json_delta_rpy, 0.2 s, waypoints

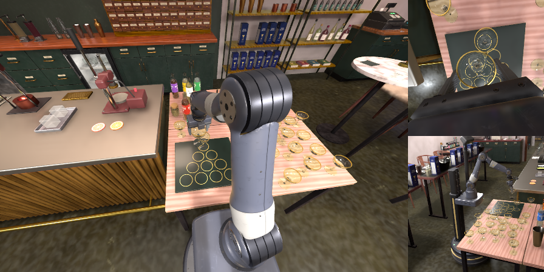R 540 109 241, 20 4 -98, 19 -98 0, 82. Base. Head -7 48. Camera 19 144 777, 66 -8 -74, -12 -99 0

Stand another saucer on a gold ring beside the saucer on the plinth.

{"arm": {"position": {"x": -9.6, "y": 5.8, "z": -3.8}, "rotation": {"roll": 0.1, "pitch": 0.2, "yaw": 0.1}, "grip": 0.73}, "base": {"forward": 0.1, "left": 0.0, "turn_left": 0.0}}
